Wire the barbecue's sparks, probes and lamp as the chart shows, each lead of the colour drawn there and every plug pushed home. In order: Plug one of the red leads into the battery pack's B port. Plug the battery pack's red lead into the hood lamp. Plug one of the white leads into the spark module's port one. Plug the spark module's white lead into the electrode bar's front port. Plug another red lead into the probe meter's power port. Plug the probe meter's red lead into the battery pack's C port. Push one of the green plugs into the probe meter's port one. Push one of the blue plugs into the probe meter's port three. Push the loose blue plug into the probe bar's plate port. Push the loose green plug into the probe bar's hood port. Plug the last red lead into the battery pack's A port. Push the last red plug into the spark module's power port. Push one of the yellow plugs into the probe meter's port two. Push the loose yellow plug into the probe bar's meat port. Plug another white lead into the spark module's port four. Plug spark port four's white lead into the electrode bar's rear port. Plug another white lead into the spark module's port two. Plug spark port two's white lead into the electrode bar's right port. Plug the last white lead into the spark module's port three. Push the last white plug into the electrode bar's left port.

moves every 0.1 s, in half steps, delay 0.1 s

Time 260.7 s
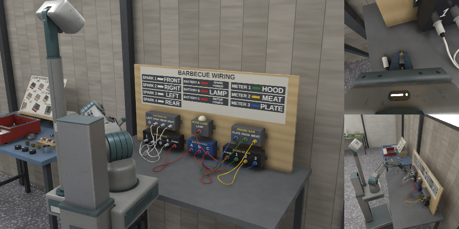C515 R429684773546574549574499433012e402604664

R485428467
R488410446500498500500
R484404424500496500500
R489406406500494500500
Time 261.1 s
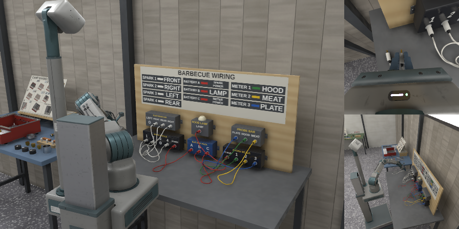C515 R426672766544574550575500434012e397589658

R498410395499494499500
R514416391499494499500
R540432394499492501500
R568454398499492501500
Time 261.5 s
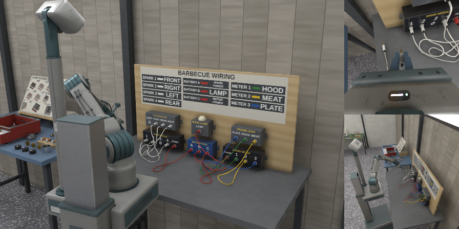C515 R425653745542574552578500437012e391564639

R595494417500494500500
R605532440499494499500
R599572465499494499500
R588594486500492500500
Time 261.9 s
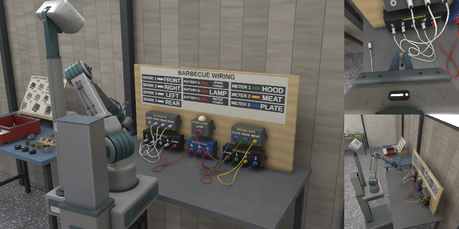C515 R443650727539575554581500442012e398551632

R579598514
R575588539500496503500
R569566559
R563544570
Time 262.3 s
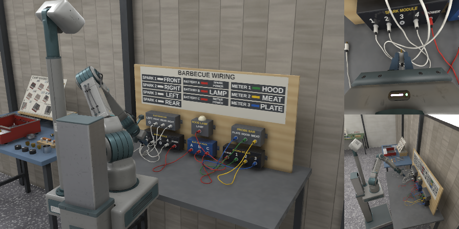C515 R461670730536575556584500445013e407561648

R546524564
R532512549
R522504532501498499500
R514504520
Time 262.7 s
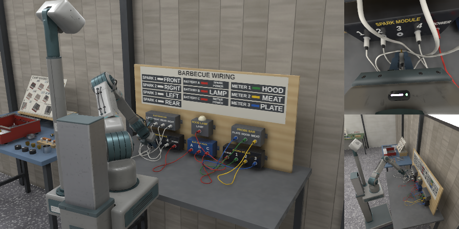C515 R472677742536575556584500446013e419569658

R507502513
R504500507
hold
hold
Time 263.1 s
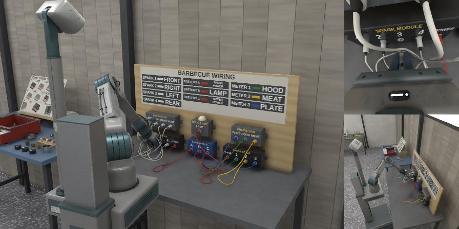C515 R474677746536575556584500446013e422571660

hold
R500500500
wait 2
R504496507494498505500
R509490516488496508500
R516488523491496505500
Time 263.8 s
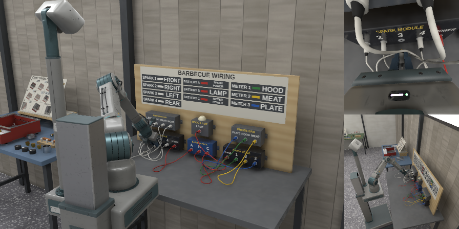C515 R474677747534577554585500447013e424570660

R515494522
R511498520
R511500517
R512500516
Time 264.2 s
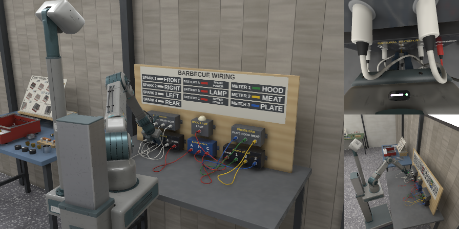C515 R477676751532579553585500448013e434568661

R511500517
R509498522
R508498520
R508498517
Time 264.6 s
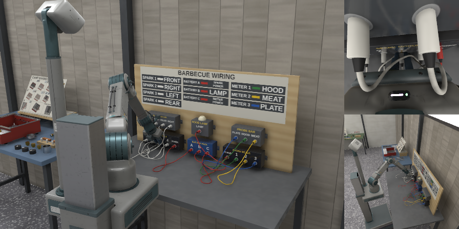C515 R479676753532580551585500447013e437570662

hold
R502498511
R500498506
hold
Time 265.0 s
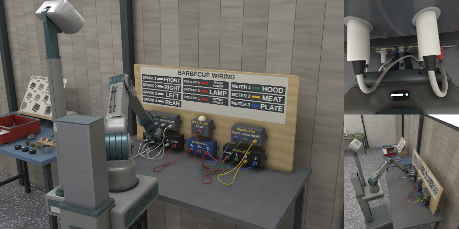C515 R479677753532580551585500447013e438570662

R500498506
R500498506
hold
R500500500500500500500
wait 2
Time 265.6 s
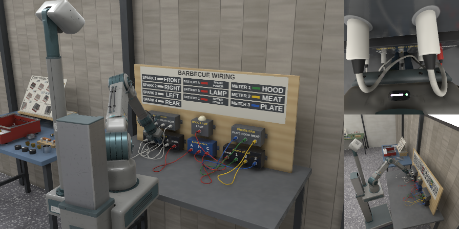C515 R479677753532579552585500447013e437570662

hold
R500500500500500500519
hold
hold
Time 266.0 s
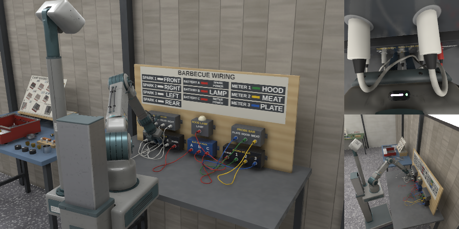C515 R478676753532579552585500448031e437570662

hold
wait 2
R499498496500500500500
R495496494503500500500
R495498494
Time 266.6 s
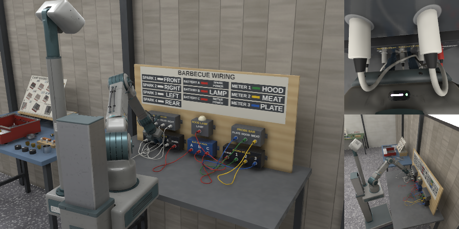C515 R478676753532579552585500448031e437570662

hold
R500500500
hold
R500500500500500500490
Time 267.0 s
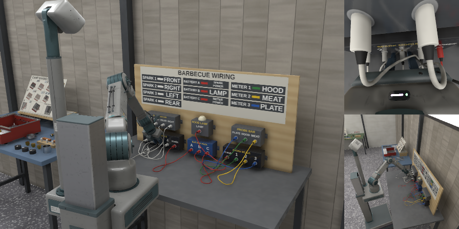C515 R478676752532579553585501448031e435569662

R500500500500500500490
R500500500500500500479
hold
hold
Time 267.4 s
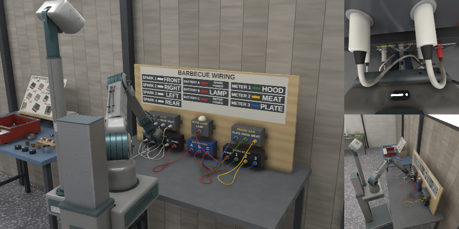C515 R478676752532579553585501447013e435569662

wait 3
R498500504500498500500
R500500508499498499500
R502500514
R508500520
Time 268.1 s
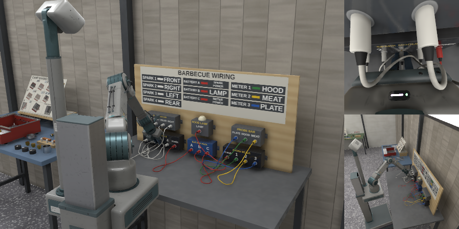C515 R478676752533579552585499447013e436569662

R509500522
R506500519
R501500513
R498502507
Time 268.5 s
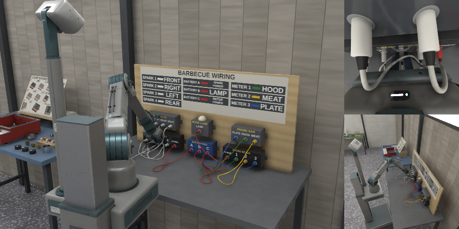C515 R478676752532580551585499447013e437570662

R497500506
hold
hold
R492500497
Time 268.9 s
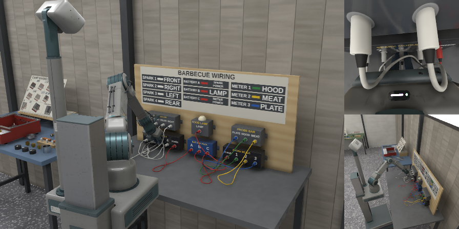C515 R478676752533579552585499447013e436569662

R485502487
R479502478501498501500
R478502474
R486502483
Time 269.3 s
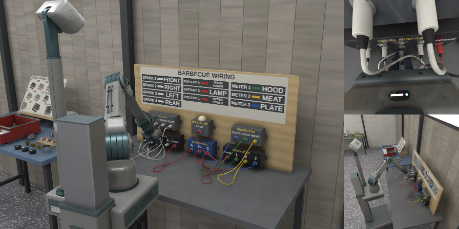C515 R475676749532579553586500448013e433568661

R492500488
R495500491
R497500494
hold
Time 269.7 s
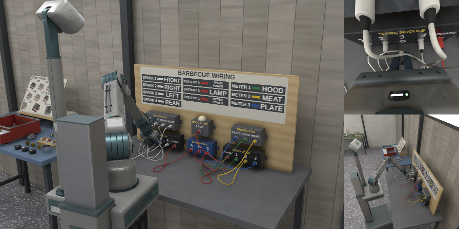C515 R473676747532579553586500448013e430567660

R500500497501500501500
hold
R500500500
hold
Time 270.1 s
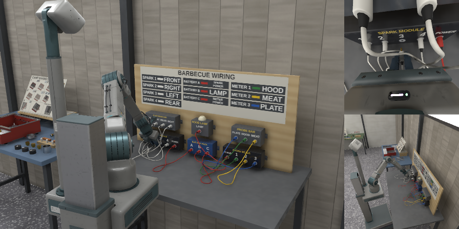C515 R473676746531579553586501448013e430567659

hold
hold
R507500504493502501500
R514500509486502505500
R518500516
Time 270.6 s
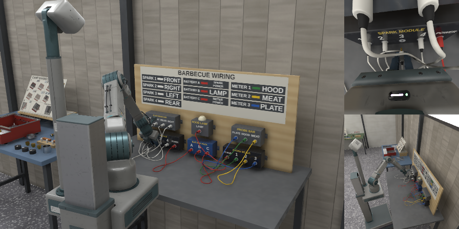C515 R474677747531580552585500448013e432567660

R518498519
R509500519
R511500517
R512500519
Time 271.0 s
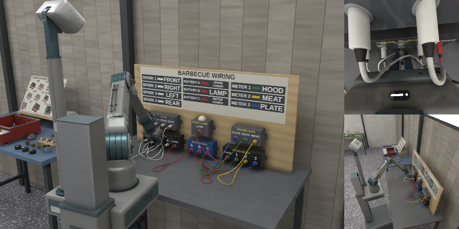C515 R477677750530583548585500447013e440568661

R516498526
R522500535
R524500540
R527498541509500497500
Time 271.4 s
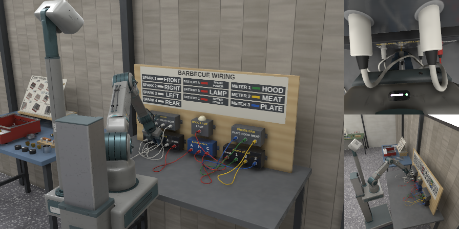C515 R477677750529585545585499447013e443569662

R522498532
R513498520
R509498513
R508498512
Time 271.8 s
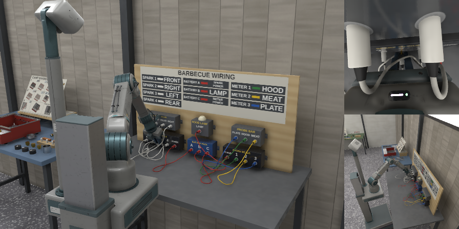C515 R478677752529584546585499447013e444569662

hold
hold
R501502501500500500500
hold
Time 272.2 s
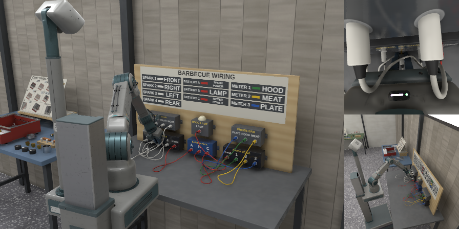C515 R478677752529584546585500447013e443569662

hold
hold
R500500500 B500500500
hold
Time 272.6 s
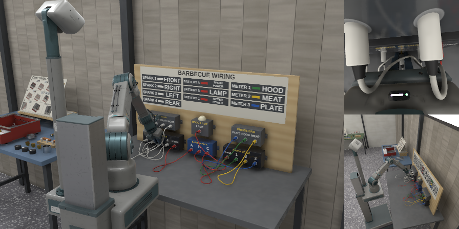C515 R478677752530584546585499447013e442569662

hold
hold
hold
R501500501500500500519
hold
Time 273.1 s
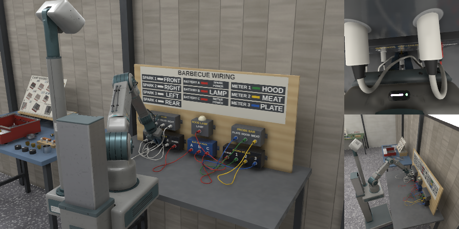C515 R478677752530583546585499447013e442569662

hold
hold
hold
hold
R499498499503500500500
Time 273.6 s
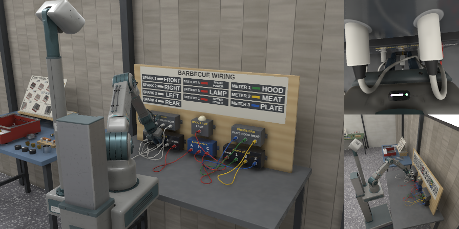C515 R478677752530583547585499447031e442569662

R497496500504500499500
R497496500
hold
hold
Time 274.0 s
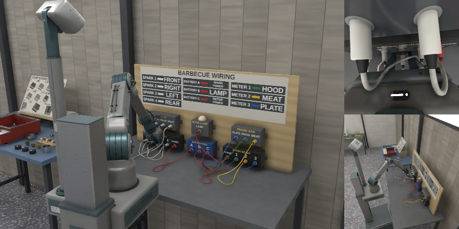C515 R478676752530582548585500447031e440568662

hold
R500500500500500500490
R500500500500500500490
R500500500500500500490
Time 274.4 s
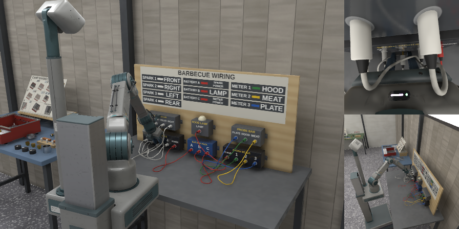C515 R478676752530582548585500447023e440568662

R500500500500500500479
hold
hold
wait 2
R503500500499500501500
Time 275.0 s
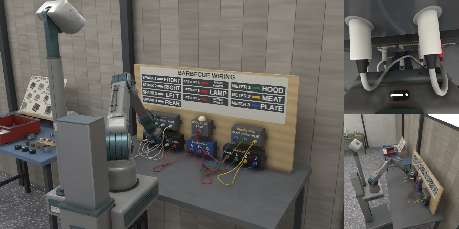C515 R478676752530582548585500447012e440568662

R504502502
R508500509
R508500514
R507500510
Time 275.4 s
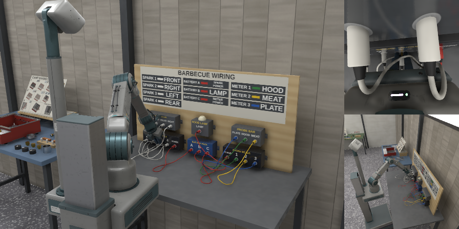C515 R479677752530583548585500447012e442569662

R507500510500500500500
R503500503
R499500499
R497500497
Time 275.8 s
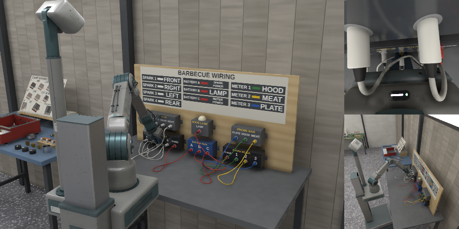C515 R479677752530583548585500447012e442569662

hold
hold
hold
R495500489
R488502478
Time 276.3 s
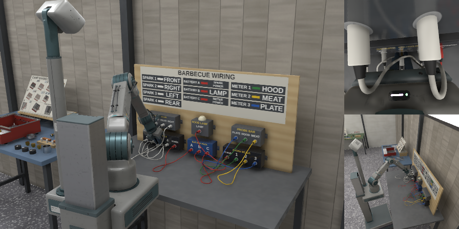C515 R478677752530583548585500447012e442569662

R484500474
R484500474497500500500
R486500480
R490502487
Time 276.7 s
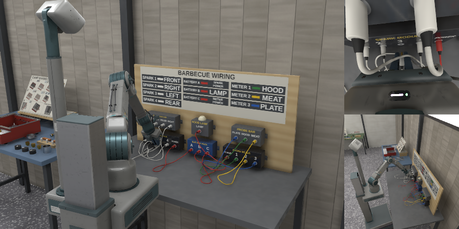C515 R476677747530583547585500447012e438566660

R493502490
hold
R500498497
hold
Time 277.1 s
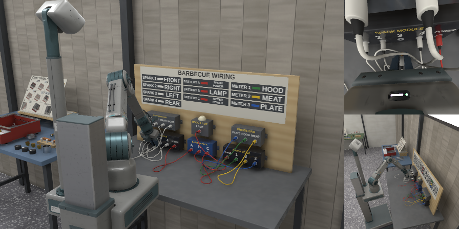C515 R474677745530583547585500447012e436565659

hold
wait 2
R491496484
R480492470
R471486461
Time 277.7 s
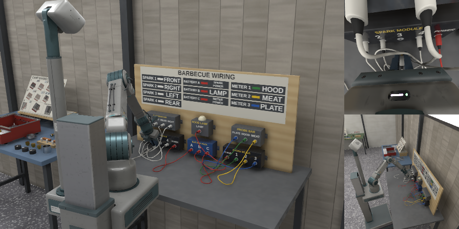C515 R473677744530583547585500447012e435564659

R467482462
R457474472
R447466484
R439466500
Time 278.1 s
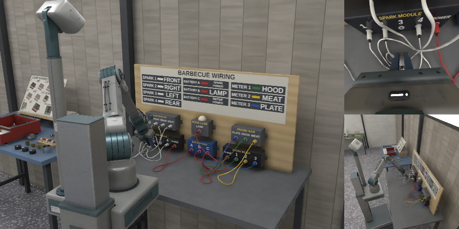C515 R466673737530583547585500447012e428559654

R437472512
R435482528
R438492539
R442502544
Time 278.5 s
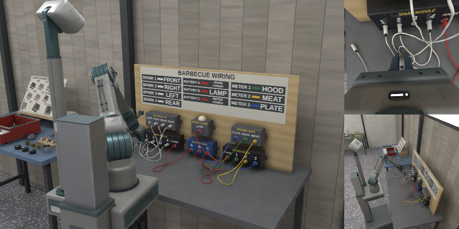C515 R453666739530583547585500447012e420557650

R443508545499500501500
R449518539
R458528534
R470536523
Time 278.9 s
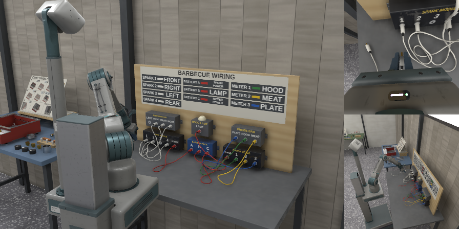C515 R441668748529584546585500447012e415564653

R478538515
R486540511
R490540510
R491536505
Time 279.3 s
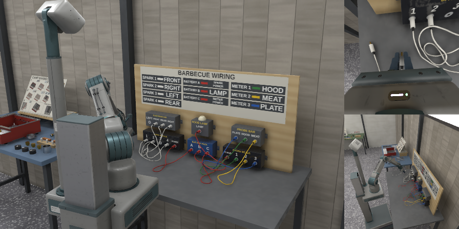C515 R435676752529584546585500447012e411572657

R493530504501502501500
R496520501
R497512503500500500500
hold
